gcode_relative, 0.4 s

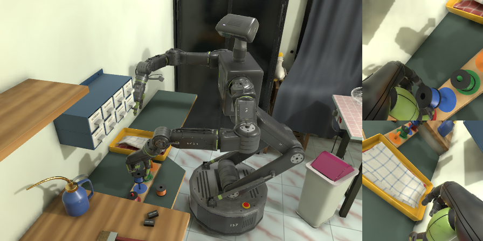R 541 42 851, 13 -4 -99, 29 96 0, 36, tips 15 12 124, 15 82 125, 6 44 74, -10 40 66, -21 39 60. L 497 492 812, 6 16 -98, -92 39 0, 22, tips 15 -21 124, 16 -70 125, 7 -45 63, -10 -43 56, -22 -42 51. Base. Camera 352 1298 1574, -3 -85 -53, -100 3 0

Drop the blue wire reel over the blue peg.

T1 G91 G1 X0.0 Y0.0 Z0.0 A0.0 B0.0 C0.0 S36.1
T2 G91 G1 X0.9 Y-0.5 Z-2.4 A0.0 B0.1 C0.3 S6.6
